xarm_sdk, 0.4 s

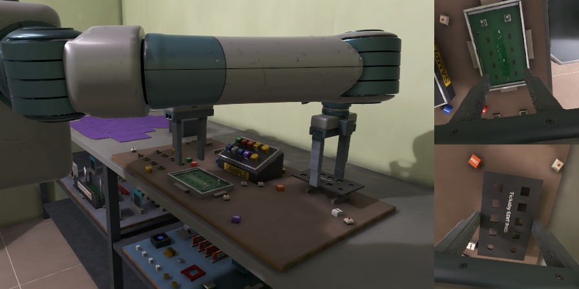R 715 -244 69, 0 0 -100, 100 0 0, 94. L 480 47 82, 1 0 -100, -100 3 -1, 62. Base. Camera -46 -742 397, 60 75 -28, 79 -61 3
right.set_servo_cartesian([714.5, -244.0, 68.5, 179.8, -0.1, 90.2])
right.set_gripper_position(626)
left.set_servo_cartesian([480.2, 47.1, 82.2, -179.6, 0.0, -91.8])
left.set_gripper_position(413)
base.move(0.0, 0.0, 0.0)

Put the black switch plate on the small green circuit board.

right.set_servo_cartesian([644.8, -189.5, 136.3, 180.0, -0.1, 90.2])
right.set_gripper_position(561)
left.set_servo_cartesian([472.9, 174.7, 85.9, -180.1, 0.2, -95.2])
left.set_gripper_position(214)
base.move(-0.1, 0.1, 0.0)
